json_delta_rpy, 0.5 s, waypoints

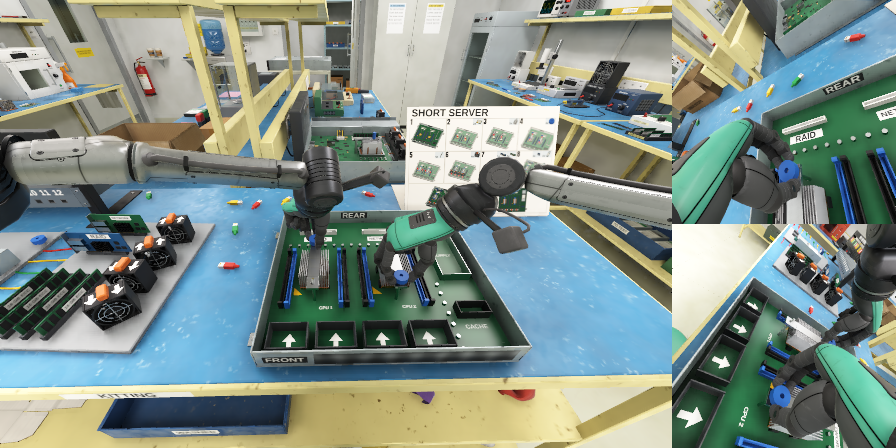R 460 -117 81, -1 0 -100, 14 99 0, 18, tips 14 29 124, 25 62 125, 6 63 125, -10 40 60, -21 40 54. L 560 45 82, 0 1 -100, -93 -38 0, 19, tips 16 -30 124, 24 -65 125, 6 -63 125, -10 -40 60, -21 -40 55. Base. Camera 158 0 434, 79 0 -61, 0 -100 0

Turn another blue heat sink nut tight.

{"right": {"position": {"x": 2.6, "y": 0.4, "z": 1.5}, "rotation": {"roll": 0.4, "pitch": 0.2, "yaw": -51.0}, "grip": 0.03, "thumb": {"thumb_x": 4.0, "thumb_y": 22.0, "thumb_z": -7.0}, "index": {"index_x": -1.9, "index_y": -8.6, "index_z": -3.0}, "middle": {"middle_x": 0.0, "middle_y": -7.0, "middle_z": -3.0}, "ring": {"ring_x": -1.0, "ring_y": 1.8, "ring_z": -2.9}, "little": {"little_x": -0.1, "little_y": 1.2, "little_z": -2.6}}, "left": {"position": {"x": 3.4, "y": -1.1, "z": 2.7}, "rotation": {"roll": -0.2, "pitch": -0.4, "yaw": -50.6}, "grip": 0.03, "thumb": {"thumb_x": 0.6, "thumb_y": -18.6, "thumb_z": -7.0}, "index": {"index_x": -1.0, "index_y": 9.0, "index_z": -3.0}, "middle": {"middle_x": 0.0, "middle_y": 9.0, "middle_z": -4.0}, "ring": {"ring_x": 0.0, "ring_y": -1.0, "ring_z": -3.0}, "little": {"little_x": -0.4, "little_y": -1.2, "little_z": -2.8}}, "base": {"forward": -0.1, "left": 0.0, "turn_left": 0.0}}
